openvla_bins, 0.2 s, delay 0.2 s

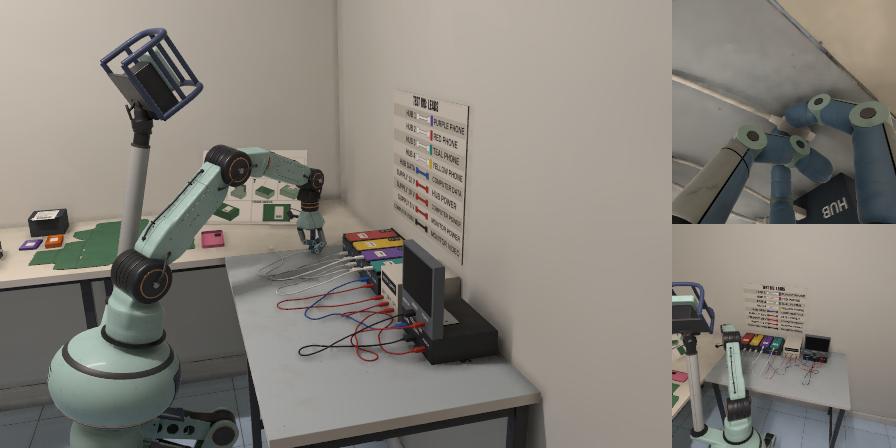R -82 94 2055, 2 95 30, 92 -13 37, 19, tips 0 28 102, 12 3 133, -12 3 132. Base. Camera 710, -2 -95 -30

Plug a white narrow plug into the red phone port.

128 121 126 128 128 128 8 128 128 128 128 128 128 128 128 128 128 128 128
